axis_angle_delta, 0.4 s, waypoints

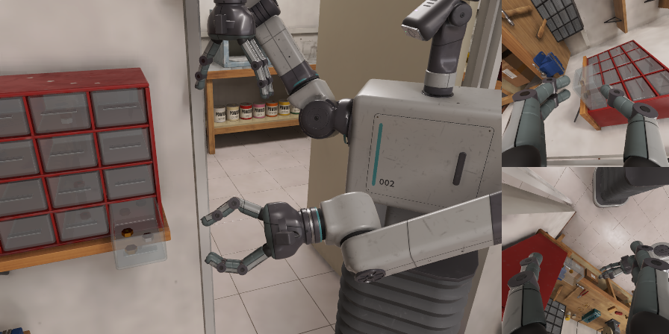R 331 -363 1428, 0 0 -100, 0 100 0, 126, tips 0 -75 146, 12 74 147, -12 74 147. L 542 -290 1222, 46 -88 -14, -32 -31 89, 44, tips 0 31 145, 12 -30 146, -12 -30 146. Camera 1021 12 1607, -82 -40 -41, -44 90 0

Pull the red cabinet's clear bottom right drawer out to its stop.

done
